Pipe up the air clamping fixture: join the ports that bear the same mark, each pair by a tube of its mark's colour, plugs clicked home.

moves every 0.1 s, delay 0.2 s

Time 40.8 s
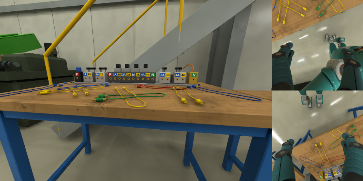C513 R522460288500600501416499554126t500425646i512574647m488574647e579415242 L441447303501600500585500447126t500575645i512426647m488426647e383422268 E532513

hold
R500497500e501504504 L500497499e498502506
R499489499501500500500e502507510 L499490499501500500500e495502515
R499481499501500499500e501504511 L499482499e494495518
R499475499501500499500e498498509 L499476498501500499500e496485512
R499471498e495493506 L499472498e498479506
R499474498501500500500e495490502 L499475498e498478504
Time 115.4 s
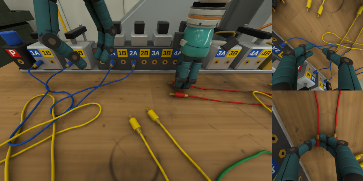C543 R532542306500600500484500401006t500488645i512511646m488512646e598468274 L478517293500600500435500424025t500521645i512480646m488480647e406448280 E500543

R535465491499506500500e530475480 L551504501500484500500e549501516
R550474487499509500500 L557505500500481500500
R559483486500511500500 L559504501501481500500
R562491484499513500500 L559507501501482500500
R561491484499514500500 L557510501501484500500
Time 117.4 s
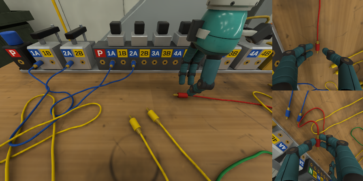C543 R585520292500600500448500414006t500488645i512511646m488512646e631447234 L533537293500600500489500401025t500521645i512480646m488480647e460462284 E500543

L500511500t500495500i500504500m500506499
L500509500t500495500i500504500m500506500
L500505500t500495500i500504500m500505500
L500503500t500495500i500504500m500504500
Rt500526485i500480490m500478489 Lt500495500i500504500m500505500
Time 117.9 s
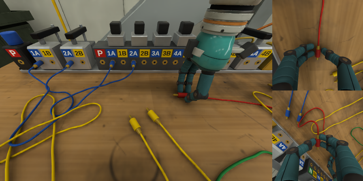C543 R585520292500600500448500414006t500488645i512511646m488512646e631447234 L534544294500600500492500400016t500517645i512483646m488485647e462466283 E500543

Lt500499500i500504500m500501500
Li500504501
Li500504501m500499500
Li500505500
L500504500500500500500t500499500i500506500
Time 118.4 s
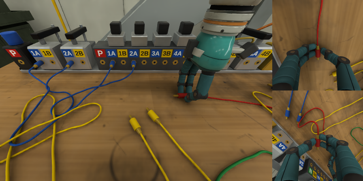C543 R585520292500600500448500414006t500488645i512511646m488512646e631448235 L534544294500600500492500400011t500516646i512488647m488487647e462466283 E500543

Lt500494497i500504498m500505498
L500503499t500482492i500511494m500513494
L500499499t500473486i500518490m500520491
R499500501 L499492500t500472484i500521489m500522490
R490501501500502500500 L499481501
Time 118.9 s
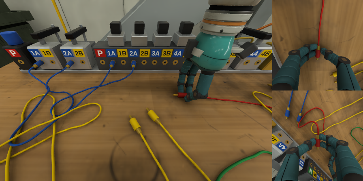C543 R585520292500600500448500414006t500488645i512511646m488512646e631447234 L534544294500600500492500400007t500514645i512492646m488488646e462466283 E500543

R479502502500505500500 L496473500500501500500e494481503
R466503504500509500500e488505526 L481467500500505500500t500474485e478476506
R455505505500512499500 L463466500500509500500e460476508
R449504506500513499500 L447475501500515500500e446481507
R448505505500513500500 L437488500499521500500e438489503
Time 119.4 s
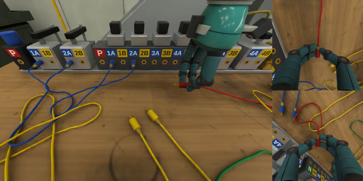C543 R574521293500600500440500420006t500488645i512511646m488512646e626450245 L528530294500600500487500401006t500513644i512492646m488488646e452456286 E500543

R449505505500513500500 L435494499499523500500e436493498
R448505505500514501500 L435494499499524500500e437493492
R448506506500514501500 L435494500499524501500e438493487
R449506506500513500500 L435494500499524501500e440493481
R449505505500513500500 L435495501499524500500e442493476
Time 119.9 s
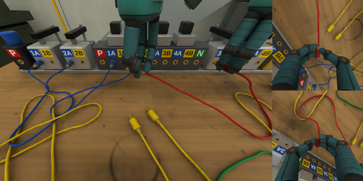C543 R548524296500600500424500436005t500488644i512510645m488512646e614455262 L497524294501600500453501412006t500513644i512492646m488488646e424452286 E500543

R448504505500513500500 L435496502500524500500
R448506506500514500500t500525486m500477488 L435501504500524501500
R448505506500514500500 L436505508499524501500
R448505505500513500500 L437508510499524500500
R449505505500513500500 L437509510500524500500
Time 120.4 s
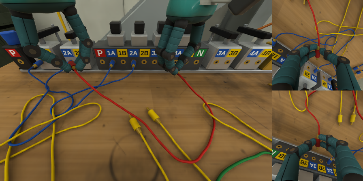C543 R519526300500600500410500457005t500488644i512510645m488512646e590461279 L461522296500600501419501442006t500513644i512492646m488488646e392449272 E500543

R449505506501513501500 L437510510500524500500e471496466
R448506506501513501500 L436510511500524500500
R448505506500512500500 L437509511500523500500
R450505507500511500500e447502499 L438510512500521500500
R456508514501509500500e452502495 L445511518500516501500
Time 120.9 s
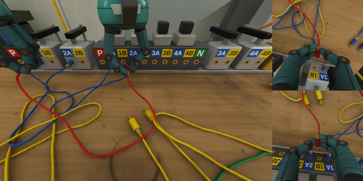C543 R487530304500600500401500483005t500488644i512510645m488512646e557466286 L422527302501600500401501487006t500513644i512492646m488488646e371448250 E500543

R466510521501505501500e458505493 L456512523500511501500
R481509522500502501500 L474511524
R493506519 L490508521
R499504511 L499504512
L500501504
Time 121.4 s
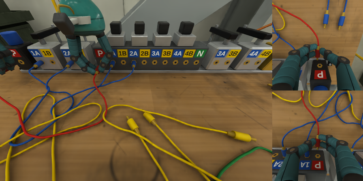C543 R470534312500600499400500494005t500488644i512510645m488512646e538467283 L400533312500600499400500508006t500513644i512492646m488488646e369451248 E500543

hold
hold
R500500501
R500499503499500500500 L500500501
R500499505498500500500 L499500503500498500500
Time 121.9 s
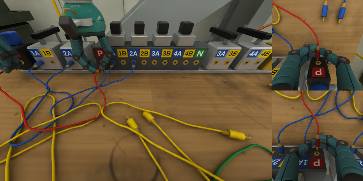C543 R470535314500600500400500494005t500488644i512510645m488512646e537468283 L399534315500600500400500508006t500513644i512492646m488488646e371452250 E500543

R501499506498500500500 L499500504500497500500
R501499506498499500500 L499500503501497500500
R500499505498499500500 L500499504
R500500505 L500500505500499500500
R500500506 L500500505
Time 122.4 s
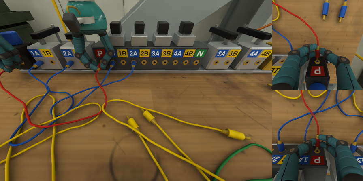C543 R470534317500600497400500494005t500488644i512510645m488512646e535468282 L399534317500600500400500504006t500513644i512492646m488488646e371453251 E500543

R501500506 L500500506
R500500505 L500500506
R500500507 L500500506
R500500508 L500499508
R500500508 L500499509
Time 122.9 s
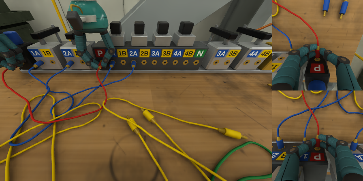C543 R470534320500600495400500493005t500488644i512510645m488512646e532468282 L399534319500600500400500503006t500513644i512492646m488488646e372454253 E500543

R500499509 L500499509
R500499511 L500499511
R500500512 L501499512
R500500513 L501499514
R500499513 L500499514
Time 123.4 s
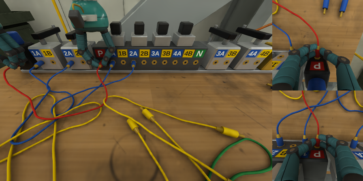C543 R470534322500600495400500493005t500488644i512510645m488511646e529468281 L399534321500600499400500503006t500513644i512492646m488488646e374455256 E500543

R501499515t500527485m500480490 L500498515
R500499518 L500498517
R499502504500500500500 L499502503500500500500
R500501503501501500500 L499504501
R500501504500502500500 Lt500481490i500516492m500517492
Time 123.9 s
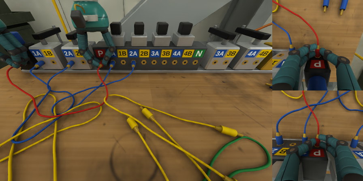C543 R470534323501600494400500492005t500488645i512510645m488511646e527469281 L399534324500600499400500503005t500512644i512492646m488489646e375455258 E500543

Lt500486494i500513494m500514494
Lt500490496i500510496m500511495
Lt500494498i500507497m500508497
Lt500497500i500503499m500505498
R500500503501501500500 L499505501t500500501i500501500m500503499
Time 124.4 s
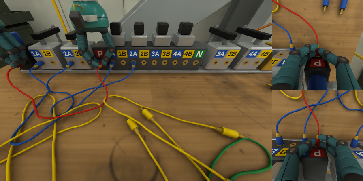C543 R470534322500600495400500493005t500488645i512510645m488511646e529469281 L399534322500600498400500504002t500510643i512493645m488489646e374455256 E500543

R500500502 L499505500t500499500
hold
hold
R499501501 L499501501
hold
R500500501
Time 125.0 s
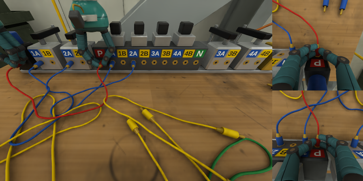C543 R470534322500600496400500494005t500489644i512510645m488512646e530469281 L399533322500600498400500503003t500511643i512492646m488488646e374455256 E500543

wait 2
L500500501
hold
Li500503499
Lt500497499
hold
Li500502499
hold
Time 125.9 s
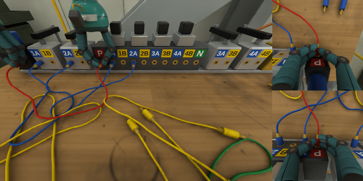C543 R470534322500600496400500494006t500488645i512511646m488512646e530468281 L399533322500600498400500503003t500511644i512492646m488488647e374454256 E500543

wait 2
Rt500518491i500487494m500485493 Lt500498499m500502499
Rt500504498i500497499m500496499 Lt500499500i500501500m500501500
Rt500499500i500501500m500501500 Lt500501500i500499500m500499500
Rt500498500i500502500m500502500 Lt500503500i500497500m500497500
Rt500497500i500503500m500503500 Lt500504500i500496500m500496500
Rt500497500i500503500m500503500 Lt500505500i500495500m500495500
Ri500503500m500503500 L500500500t500503500
Rm500504500 Lt500501500i500497500
Ri500501500 Lt500499500i500499500m500498500
hold
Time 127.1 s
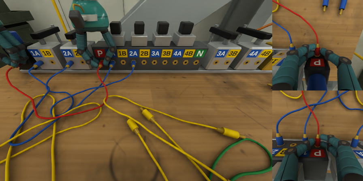C543 R470534322500600496400500493014t500484645i512515646m488515646e531468281 L399533322500600498400500503013t500516644i512488646m488483647e374454255 E500543

R499499500m500503500 L500500500
R499495499 L500499498
R499489498t500497500i500503500m500506500 L499495496t500504501i500494500m500496500
R501483495t500496500i500504500 L499486493t500505501m500498500
R501477488500500500500m500502500 L500477487t500505501i500494500
R501470477i500503501 L501469475
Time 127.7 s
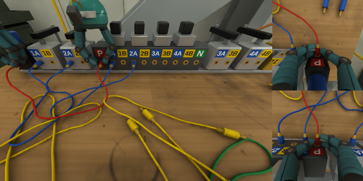C543 R470532321500600496400500494017t500483645i512516646m488519646e531467281 L399532321500600498400500503015t500516644i512485646m488481647e373454254 E500543

R505469470501502500500t500499501 L507468466500501500500t500502501i500498501
R520478468501508500500 L526478469500506500500
R535489471500515499500t500499500e547493508 L545491476499512500500
R547497481499522499500m500499501 L556497486499519499500
R552500488499528499500 L558500492499525499500e515501525
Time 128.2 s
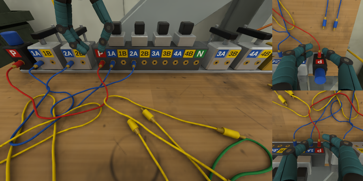C543 R473518309500600498400500499024t500479646i512520647m488521646e544461285 L404518308499600499400499507024t500521645i512479647m488479647e368446245 E500543

R553501490500532499500m500499500 L557501493500527499500e519501529
R553501489500533499500 L558500492500527499500e522503530
R553502489500533499500 L558501492500527499500e526506533
R553500491500533499500 L558500494500528499500e530505533
R553503490499533499500 L558503493499528499500
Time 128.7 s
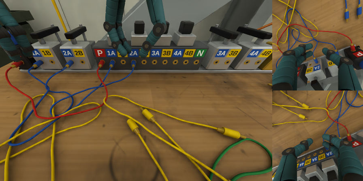C543 R501517300499600498413500549025t500478645i512520647m488520647e574460284 L435518302500600499413500550025t500521646i512479647m488479647e377447257 E500543

R552500490500533499500 L558500493500527499500
R552501490500533499500 L558501492500527499500
R552501490500532499500 L558501493500527499500
R552501490500532499500 L558501493501527499500e548502525
R551501490500532500500 L557501493501527499500
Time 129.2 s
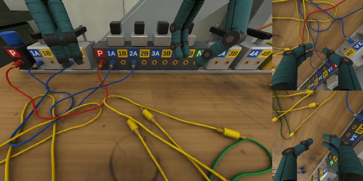C543 R530517294499600500459500591024t500478645i512520647m488520646e601459272 L467518297500600499451501587025t500521646i512479647m488479647e396450275 E500543

R548501490500530500500 L553500494500525499500
R542501491500526500500 L547500494500522500500
R530500494500519500500 L534500496500516500500
R519500497500512499500 L521501497500510499500
R508500499500506499500 L509501499500505499500
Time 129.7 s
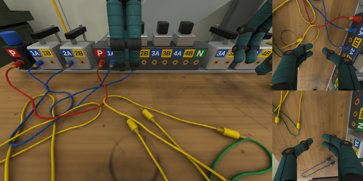C543 R556518289499600501515500599024t500478645i512520647m488520646e622455252 L497518293499600499497501600025t500521646i512479647m488479647e423452286 E500543

L502500500
hold
hold
B498500498
B491498488
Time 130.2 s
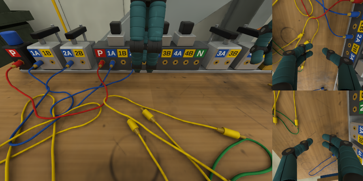C543 R562518288500600501526499597024t500478645i512520647m488520646e625453248 L503518292500600499507501600025t500521646i512479647m488479647e428453286 E500543

B479497471
B466496454
B456495443
B451494437
B452494437
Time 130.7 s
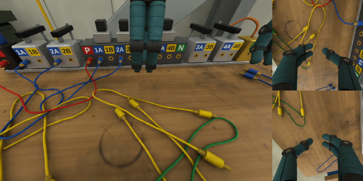C544 R562518288500600500526500597025t500478645i512520647m488520646e623453253 L503518292500600499507501600025t500521646i512479647m488479647e426453287 E500543

B457495443
B466496455
B478497471
R499501503499500500500 B492499488
hold
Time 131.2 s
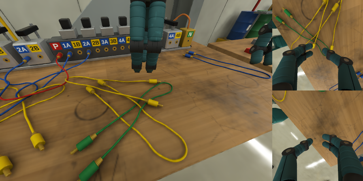C543 R562518288500600501526499597025t500478645i512520647m488520646e624454251 L503518292500600499507501600025t500521646i512479647m488479647e427453288 E500543

R499501504
hold
hold
hold
hold
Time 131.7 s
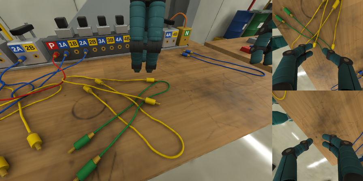C543 R562518288500600500526500597025t500478645i512520647m488520646e625453248 L503518292500600499507501600025t500521646i512479647m488479647e428453286 E500543

hold
hold
hold
R501500512500503500500 L504502513
R502500526500506500500 L509507527
